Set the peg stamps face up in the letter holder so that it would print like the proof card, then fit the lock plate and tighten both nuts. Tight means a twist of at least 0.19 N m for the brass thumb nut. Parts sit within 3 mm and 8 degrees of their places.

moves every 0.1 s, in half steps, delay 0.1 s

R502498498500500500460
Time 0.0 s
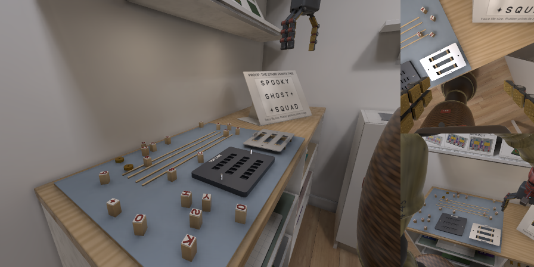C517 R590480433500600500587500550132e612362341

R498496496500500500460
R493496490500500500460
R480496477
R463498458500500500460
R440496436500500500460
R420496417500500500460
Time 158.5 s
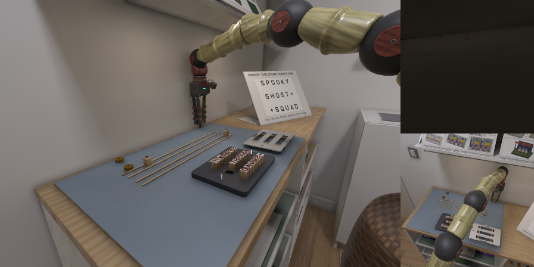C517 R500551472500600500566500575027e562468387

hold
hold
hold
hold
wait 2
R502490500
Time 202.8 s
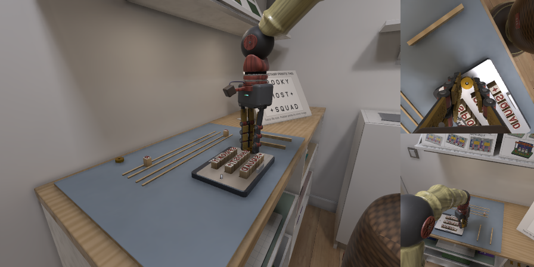C517 R536549381500600500520500402023e601420325

R502496500502604502504
R502496500502578500500
R502496500500520500500
R502498498500460500500
R502498500500414500500
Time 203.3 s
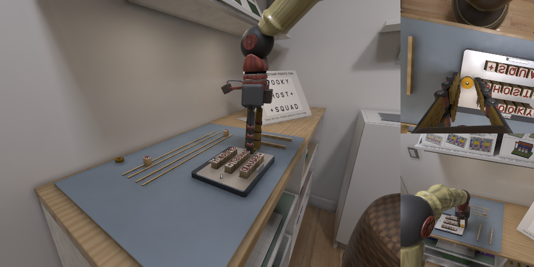C517 R536549382500600500470500405028e601420325

R504496500500390500500
R504496500500382500500
R504496500500380500500
R504498498498380500500
R504498498498384500488
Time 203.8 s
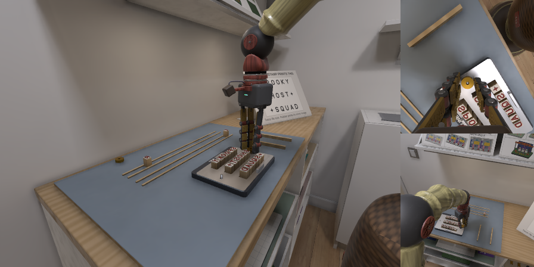C517 R536549381500600500564500423028e601420325

R502498500500398500500
R502496500500424500500
R502496500500482500500
R502498500500540500500
R502498500500586500500
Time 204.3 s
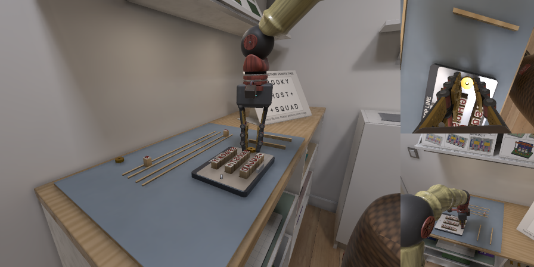C517 R536549381500600500588500453024e601420325

R502498500500608500500
R502498500502618502500
R502498500502618502500
R502498500502618500500
R502496500500616500510
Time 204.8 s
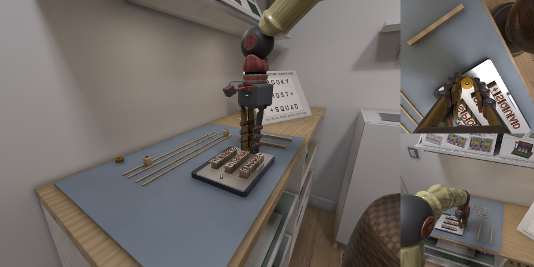C517 R536549381500600500509500400023e601420325

R502496500500604500504
R502496500502578502500
R502496500502520500500
R504498498500460500500
R504498498500414500500
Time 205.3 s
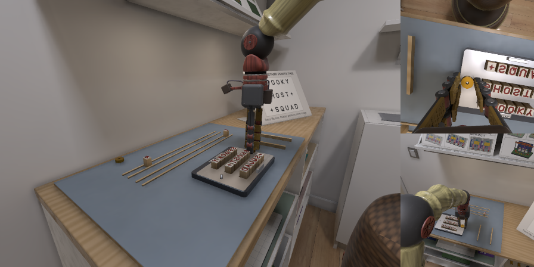C517 R536549382500600500464500407027e601420325

R504498500500390500500
R502496500500382500500
R502496500498380500500
R502496500498382500500
R504498500500384500488
